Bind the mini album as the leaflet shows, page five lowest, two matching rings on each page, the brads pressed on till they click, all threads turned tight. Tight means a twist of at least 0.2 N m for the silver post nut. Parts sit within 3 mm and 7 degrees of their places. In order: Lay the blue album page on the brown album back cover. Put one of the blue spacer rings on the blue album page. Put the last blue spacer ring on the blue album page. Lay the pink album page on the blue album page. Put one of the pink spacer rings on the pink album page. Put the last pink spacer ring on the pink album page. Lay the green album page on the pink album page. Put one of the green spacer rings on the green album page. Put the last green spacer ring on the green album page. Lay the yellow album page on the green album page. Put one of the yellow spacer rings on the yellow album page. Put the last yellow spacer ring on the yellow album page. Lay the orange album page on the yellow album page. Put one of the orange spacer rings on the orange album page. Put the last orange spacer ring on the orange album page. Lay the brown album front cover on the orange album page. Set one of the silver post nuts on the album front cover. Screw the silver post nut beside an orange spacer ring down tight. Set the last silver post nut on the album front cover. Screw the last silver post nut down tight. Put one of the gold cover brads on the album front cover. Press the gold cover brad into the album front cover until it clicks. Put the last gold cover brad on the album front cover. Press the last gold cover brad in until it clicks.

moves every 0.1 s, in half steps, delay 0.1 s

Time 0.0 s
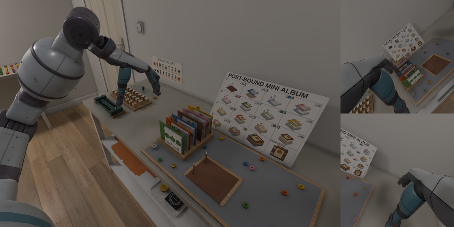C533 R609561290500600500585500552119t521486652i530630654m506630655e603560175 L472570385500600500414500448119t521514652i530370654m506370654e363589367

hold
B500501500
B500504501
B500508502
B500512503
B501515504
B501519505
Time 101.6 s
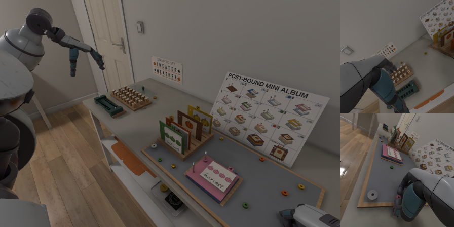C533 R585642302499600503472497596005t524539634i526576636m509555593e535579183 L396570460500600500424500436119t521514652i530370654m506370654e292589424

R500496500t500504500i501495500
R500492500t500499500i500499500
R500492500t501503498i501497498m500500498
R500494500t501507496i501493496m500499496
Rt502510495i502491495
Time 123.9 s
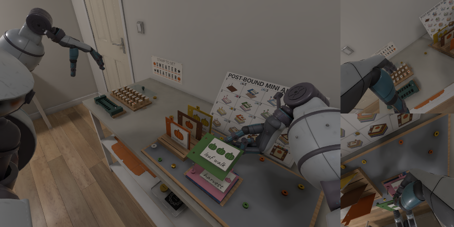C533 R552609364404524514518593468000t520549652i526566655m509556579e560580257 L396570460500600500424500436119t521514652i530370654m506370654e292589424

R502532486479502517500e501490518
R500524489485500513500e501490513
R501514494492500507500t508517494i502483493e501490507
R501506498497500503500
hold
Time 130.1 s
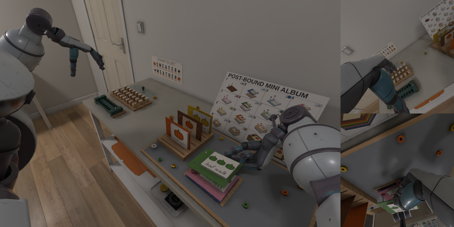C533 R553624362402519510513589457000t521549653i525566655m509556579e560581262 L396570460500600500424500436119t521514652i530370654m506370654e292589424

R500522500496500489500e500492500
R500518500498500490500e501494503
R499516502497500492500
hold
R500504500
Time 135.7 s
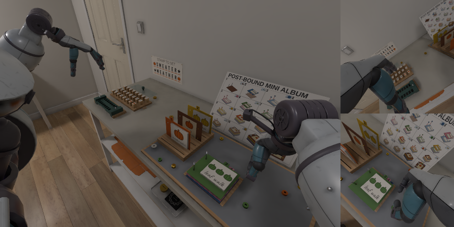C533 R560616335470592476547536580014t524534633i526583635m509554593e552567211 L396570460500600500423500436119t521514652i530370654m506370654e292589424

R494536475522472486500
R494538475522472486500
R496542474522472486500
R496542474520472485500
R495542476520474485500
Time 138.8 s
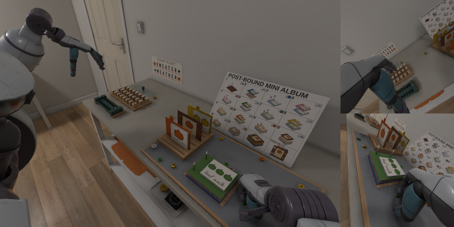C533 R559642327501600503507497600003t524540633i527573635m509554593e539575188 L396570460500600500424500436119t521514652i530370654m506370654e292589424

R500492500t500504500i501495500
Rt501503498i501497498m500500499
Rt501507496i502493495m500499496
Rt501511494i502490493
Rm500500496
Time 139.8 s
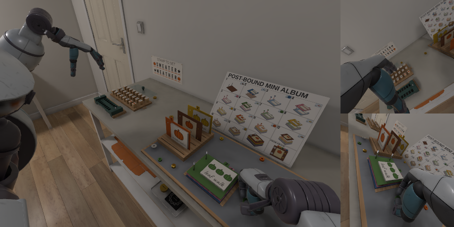C533 R557634329501600503503497600002t524540634i527571636m509554584e540574190 L396569460500600500423500436119t521514652i530370654m506370654e292589424

R467434559500478500500
R461438568500474500500m500500496
R454454578499472502500e543488581
R448474586499470502500m500501498e544490592
R448488591500468500500e541496598
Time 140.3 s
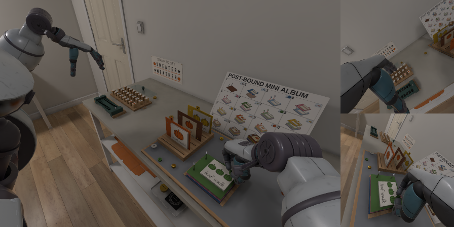C533 R548621346500600503483497598002t524540634i527571636m509554580e548572203 L396569460500600500424500436119t521514652i530370654m506370654e292589424

R448498591500466500500e537502602
R452502582500470500500e531504597
R456502572502474501500e523506585
R466500555502480501500e515506568
R478498538502486501500e509502548
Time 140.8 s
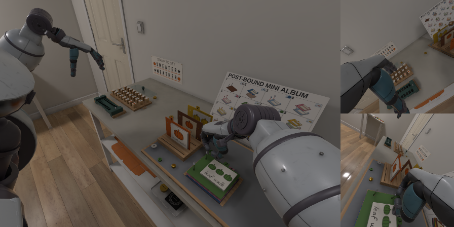C533 R535620368499600503456497590003t524540634i527571636m509555579e558572232 L396570460500600500424500436119t521514652i530370654m506370654e292589424

R490500517
R498500505500498500500
hold
hold
R500502500
R500506500
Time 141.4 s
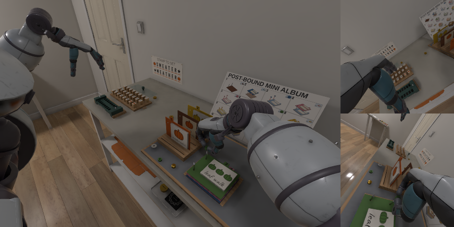C533 R533620371499600503453497588003t524540634i527571636m509555579e559572235 L396570460500600500424500436119t521514652i530370654m506370654e292589424

R500510500
R500510500
R500510500
R500510500
R498510499
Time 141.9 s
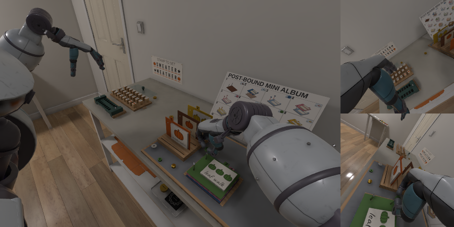C533 R533622371499600503453497588003t524540634i527571636m509555579e559574235 L396570460500600500424500436119t521514652i530370654m506370654e292589424

R498508499
R500506500
R500508500
R499512502
R499512502
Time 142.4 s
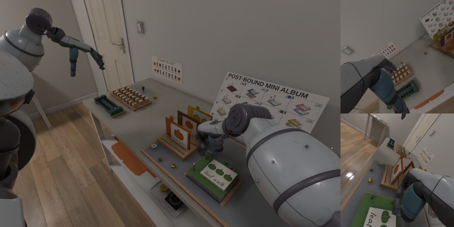C533 R533624371499600503453497588003t524540634i527571636m509555579e559575235 L396570460500600500424500436119t521514652i530370654m506370654e292589424

R500510500
hold
hold
R500500500
hold
R500504500
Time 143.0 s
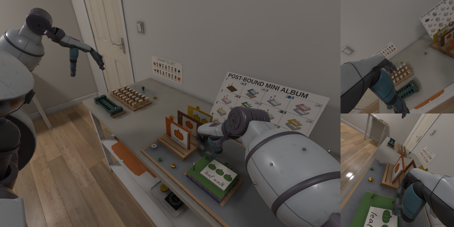C533 R533626371499600503453497588003t524540634i527571636m509555579e559575235 L396570460500600500424500436119t521514652i530370654m506370654e292589424

R500518500
R500532500
R500538500t502513494i502490495m500501499
R500532500e500506496
R500518500
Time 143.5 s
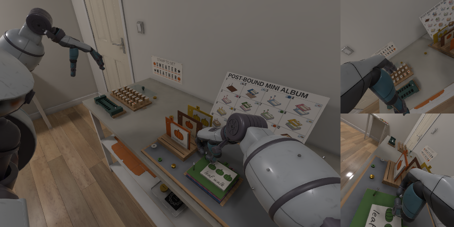C533 R533633371499600503453497588003t524540634i527571636m509556578e558578235 L396570460500600500424500436119t521514652i530370654m506370654e292589424

hold
R498500499
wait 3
Rt501506497i501495497
Rt501500500i500499500
Rt500499500i500501500
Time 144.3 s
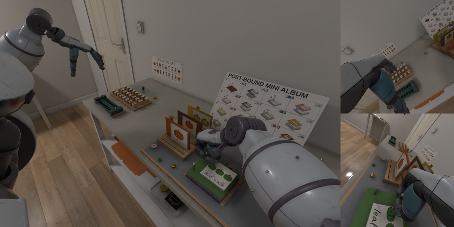C533 R533634371499600503453497588003t524540634i527571636m509556578e558578235 L396570460500600500424500436119t521514652i530370654m506370654e292589424

hold
Rt500498500i500502500
Rt500497500i499506500m500499505
Rt500496499i499507499m500498509
Rt500498499m500498509
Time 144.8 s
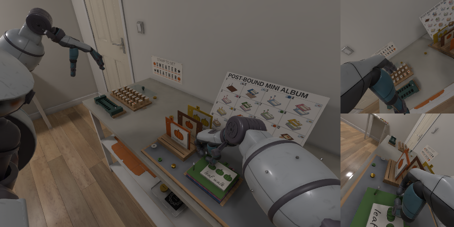C533 R533634371499600503453497588007t524538634i527575636m509555581e558578235 L396570460500600500424500436119t521514652i530370654m506370654e292589424

Rt500501500m500500509
Rm500501507
Rt500501500
hold
hold
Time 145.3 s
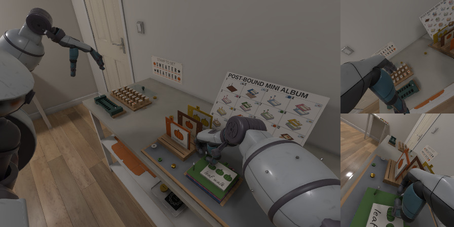C533 R533634371499600503453497588009t524538633i526579635m509555593e558578235 L396570460500600500424500436119t521514652i530370654m506370654e292589424

R500480500t500496500i499503500
R499460497
R494446484
R482448468i500501500
R461464450e491480452
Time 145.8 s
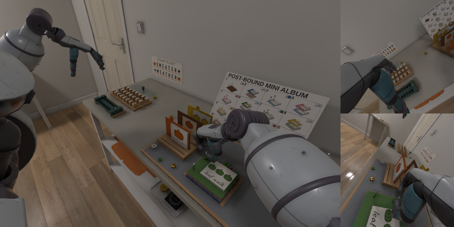C533 R531624367499600503453497588014t524534633i526582635m509555593e558575232 L396570460500600500424500436119t521514652i530370654m506370654e292589424

R438484443e489486447
R416498462e494494475
R402502489e502496505
R398508513e509496539
R400514523e512498551
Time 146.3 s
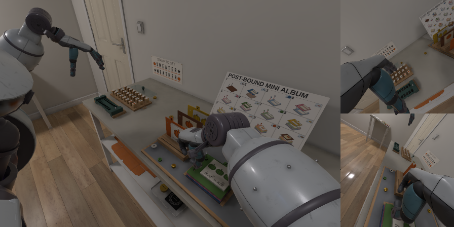C533 R510623361499600503453497588014t524534633i526582635m509555593e557572229 L396570460500600500424500436119t521514652i530370654m506370654e292589424

R410526534e513506568
R421538543e512516580
R436548550e510522579
R450546548e506526569
R466536537e502522554
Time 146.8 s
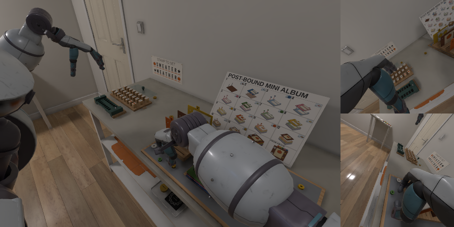C533 R492631371499600502453498588014t524534633i526582635m509555593e560575245 L396570460500600500424500436119t521514652i530370654m506370654e292589424

R478526525e501514536
R490512513
hold
R500500500
hold
R500502500
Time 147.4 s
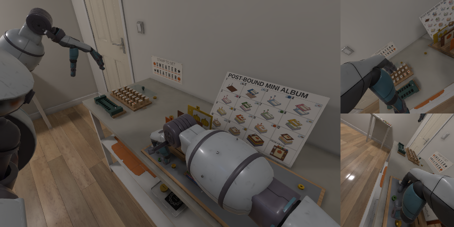C533 R488636375499600503453497588014t524534633i526582635m509555593e560578254 L396570460500600500424500436119t521514652i530370654m506370654e292589424

R494514504
R489526506
R491530505
R497526503
R498516499
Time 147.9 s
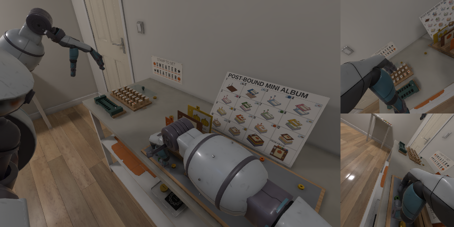C533 R486641376499600503453497588014t524534633i526582635m509555593e560581255 L396570460500600500424500436119t521514652i530370654m506370654e292589424

R498506499
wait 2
Rt500503500i500497500
R501500503t500505500i500495500
hold
Ri501495500
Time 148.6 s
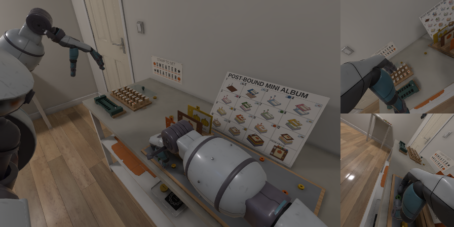C533 R486642376499600503453497588009t524537633i526579635m509555593e560582256 L396570460500600500424500436119t521514652i530370654m506370654e292589424

Ri501495500
Rt500501500i501495500
Rt500502500i500495500
R500496500t500503500i500495500
R500492500t500504500i500495500
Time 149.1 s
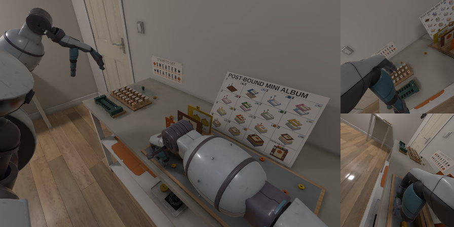C533 R486642376499600503453497588003t524540633i527572635m509555593e560582256 L396570460500600500424500436119t521514652i530370654m506370654e292589424

R500492500t500502499i500498499
Rt501504497i501497497m500500497
R500498500t501507497i501494497m500499496
Ri501493497
Rt501508497m500500496
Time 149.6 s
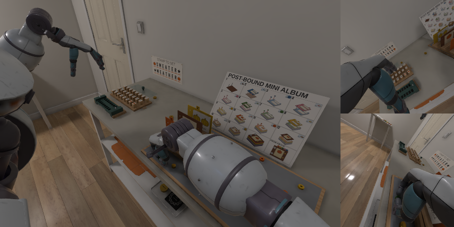C533 R486641377499600503453497588002t524540634i527571636m509554590e560581256 L396570460500600500424500436119t521514652i530370654m506370654e292589424

R501498498t501509496i501492496m500500496
R503482497m500500496
R511462494t502510496i502491496m500500496e501476487
R525440487e502464470
R539428478t502511495i502490495m500501497e501458454
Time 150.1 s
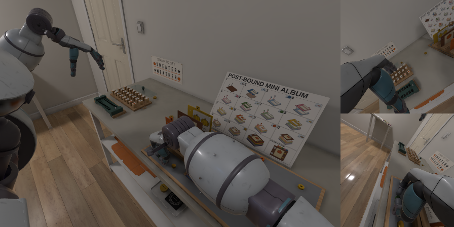C533 R488635376499600503453497588002t524540634i527571636m509554584e560577253 L396570460500600500424500436119t521514652i530370654m506370654e292589424

R551428470e499462445
R564436465t501512495i501489494m500501497e496470437
R578458458e492486426
R585480453e488498420
R581496451t502513494i502489494m500500499e485504425
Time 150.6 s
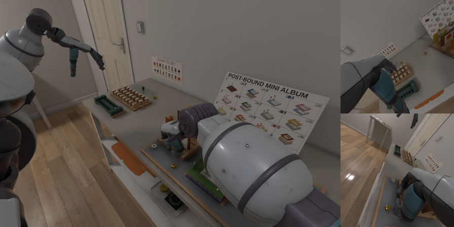C533 R501621368499600503453497588003t524540634i527571636m509556580e559571239 L396570460500600500423500436119t521514652i530370654m506370654e292589424

R572502458e487504437
R555502470
R538502480
R519500491
R506500496
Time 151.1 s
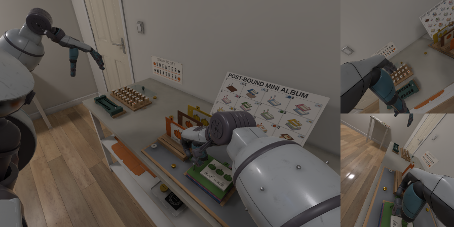C533 R519620358499600503453496588003t523540634i527571636m509556579e556572224 L396570460500600500424500436119t521514652i530370654m506370654e292589424

hold
hold
hold
R502504501
R501508503
R501512503
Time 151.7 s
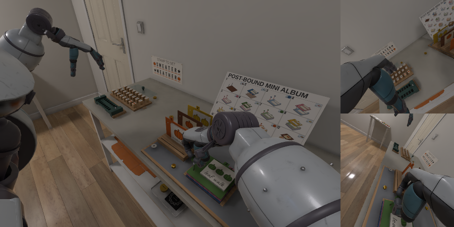C533 R519621358499600503453497588003t523540634i527571636m509556579e556572224 L396570460500600500424500436119t521514652i530370654m506370654e292589424

R502512501
R502510501
R500508500
R500506500
R500506500
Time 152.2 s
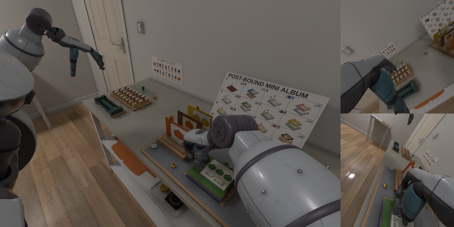C533 R519623358499600503453497588003t523540634i527571636m509556579e556573224 L396570460500600500424500436119t521514652i530370654m506370654e292589424

R500500500
hold
hold
hold
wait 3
R498502499
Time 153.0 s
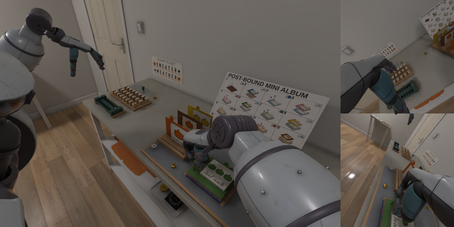C533 R519623358499600503453497588003t523540634i527571636m509556579e556574224 L396570460500600500424500436119t521514652i530370654m506370654e292589424

R496502498502500501500
R496502498
hold
R498502499
hold
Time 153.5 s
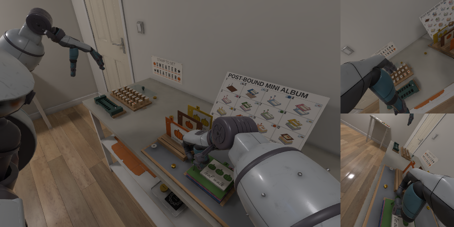C533 R519623358499600504453496588003t523540634i527571636m509556579e556574223 L396570460500600500424500436119t521514652i530370654m506370654e292589424

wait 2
R500502500497498501500
hold
R502502501
R503502499
hold
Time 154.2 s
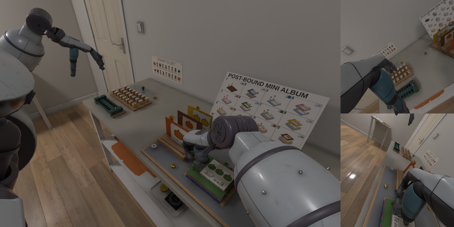C533 R519623358498600503452497588003t523540634i527571636m509556579e556574224 L396570460500600500424500436119t521514652i530370654m506370654e292589424

hold
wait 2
R502502501
hold
R499504502503502499500
R497504501
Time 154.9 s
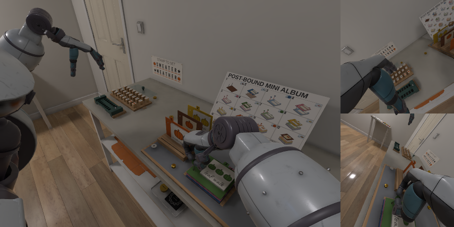C533 R519624358498600503453497588003t523540634i527571636m509556579e556574224 L396570460500600500424500436119t521514652i530370654m506370654e292589424

R498504499500500500500
R499502497
R501502498
R501504498
R500504500
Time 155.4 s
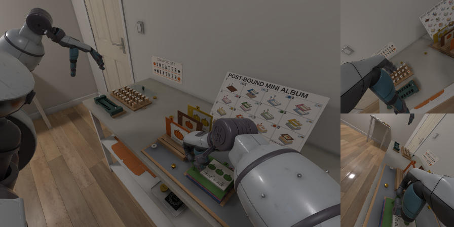C533 R519625357498600503453496588003t523540634i527571636m509556579e556575223 L396570460500600500424500436119t521514652i530370654m506370654e292589424

hold
R499502502
hold
Rt503513494m500500499
hold
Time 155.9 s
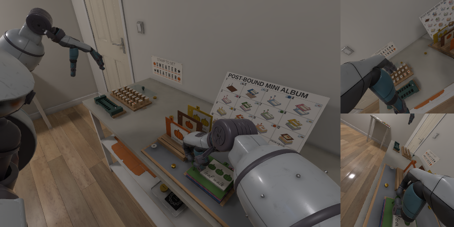C533 R519625358498600503453497588003t523540634i527571636m509556579e556575223 L396570460500600500424500436119t521514652i530370654m506370654e292589424

hold
R500502500
R500504500
hold
hold
